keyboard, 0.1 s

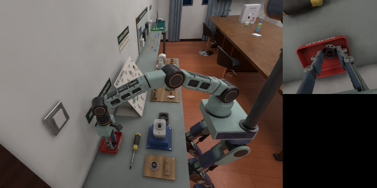R -216 700 472, 1 100 0, -16 0 -99, 40. Base. Camera 731, -4 61 79, 100 7 0

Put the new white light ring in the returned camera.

> r8
